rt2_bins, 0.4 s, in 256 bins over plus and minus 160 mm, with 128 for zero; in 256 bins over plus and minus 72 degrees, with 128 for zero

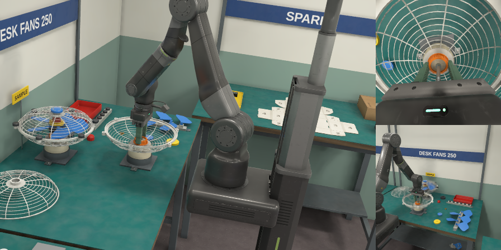R 407 -175 104, 0 0 -100, 8 100 0, 47. Base. Camera 60 1419 865, 10 -92 -39, -98 -15 12

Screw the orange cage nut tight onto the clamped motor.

0 128 128 128 128 128 128 120 128 128 128
